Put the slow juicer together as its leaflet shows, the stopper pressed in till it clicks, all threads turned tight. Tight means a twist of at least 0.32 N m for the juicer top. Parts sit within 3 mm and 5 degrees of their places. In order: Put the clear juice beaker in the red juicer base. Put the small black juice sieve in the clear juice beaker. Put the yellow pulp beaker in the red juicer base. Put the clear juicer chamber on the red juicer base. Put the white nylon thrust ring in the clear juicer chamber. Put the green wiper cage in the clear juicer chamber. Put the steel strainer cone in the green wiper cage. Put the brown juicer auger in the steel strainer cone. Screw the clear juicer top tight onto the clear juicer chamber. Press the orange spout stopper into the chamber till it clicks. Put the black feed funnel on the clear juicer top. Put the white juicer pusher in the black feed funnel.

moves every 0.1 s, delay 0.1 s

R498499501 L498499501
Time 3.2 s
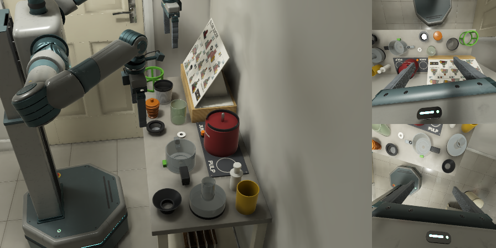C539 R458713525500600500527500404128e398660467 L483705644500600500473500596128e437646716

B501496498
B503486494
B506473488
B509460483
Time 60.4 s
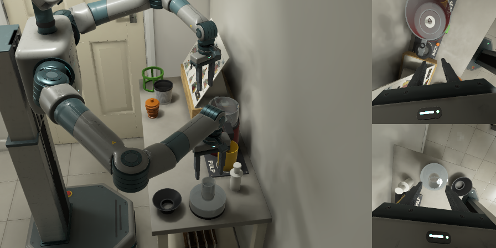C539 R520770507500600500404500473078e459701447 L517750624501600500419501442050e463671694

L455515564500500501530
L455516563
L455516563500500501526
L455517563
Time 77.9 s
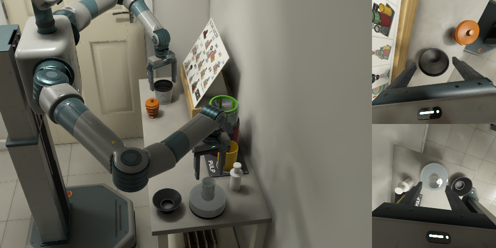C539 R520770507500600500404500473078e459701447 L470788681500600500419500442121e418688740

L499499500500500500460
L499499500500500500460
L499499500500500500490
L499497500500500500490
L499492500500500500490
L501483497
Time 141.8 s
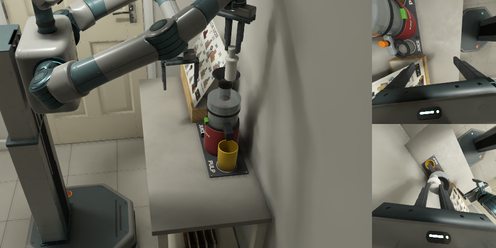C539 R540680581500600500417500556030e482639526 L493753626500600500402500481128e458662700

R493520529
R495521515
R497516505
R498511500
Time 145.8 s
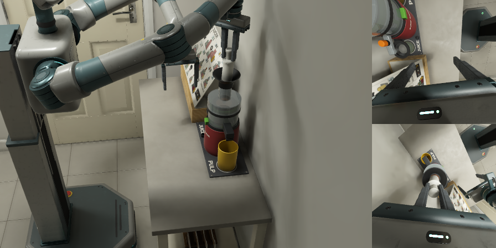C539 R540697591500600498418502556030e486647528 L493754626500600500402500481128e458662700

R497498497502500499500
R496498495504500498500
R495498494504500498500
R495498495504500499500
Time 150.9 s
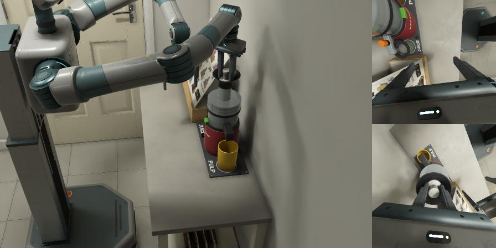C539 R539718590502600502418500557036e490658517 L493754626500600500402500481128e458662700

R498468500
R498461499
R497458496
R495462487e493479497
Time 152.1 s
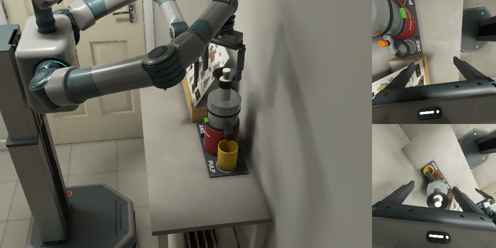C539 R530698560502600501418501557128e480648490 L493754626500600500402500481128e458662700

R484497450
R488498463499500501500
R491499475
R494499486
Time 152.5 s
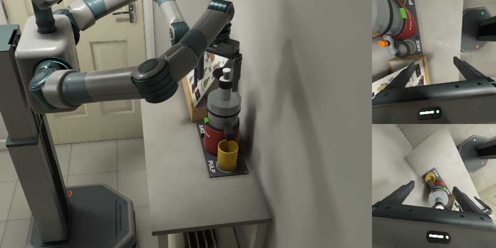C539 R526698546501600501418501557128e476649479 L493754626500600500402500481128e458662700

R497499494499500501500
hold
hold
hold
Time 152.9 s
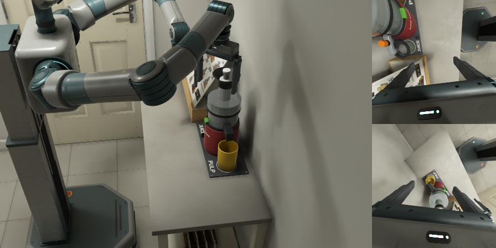C539 R525698544500600500418501557128e475649478 L493754626500600500402500481128e458662700

hold
hold
hold
hold
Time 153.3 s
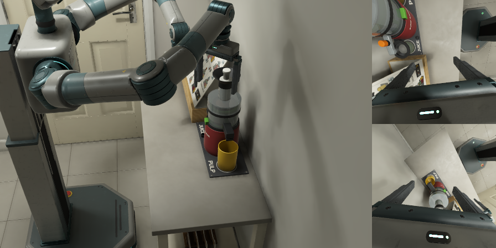C539 R525698544500600500418500557128e475649478 L493754626500600500402500481128e458662700

hold
hold
R498499501
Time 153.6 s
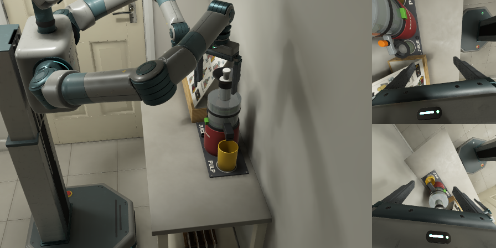C539 R525698544500600500418500557128e475649478 L493754626500600500402500481128e458662700

done
